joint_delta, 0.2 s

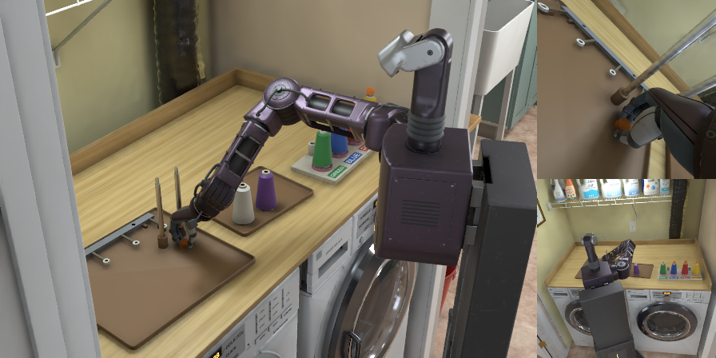R joints 93 29 -125 94 46 -66 115, 570 -144 17, 4 -2 -100, 88 -47 4, 16, tips 13 24 104, 20 53 105, 5 54 105, -8 34 49, -18 33 44. Torso joints 831. Base. Camera 107 1213 1054, 16 -84 -52, -98 -19 0

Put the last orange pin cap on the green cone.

R521508508546508468511485t501512497i499495499m499494498r500500500l500501499 B500500500
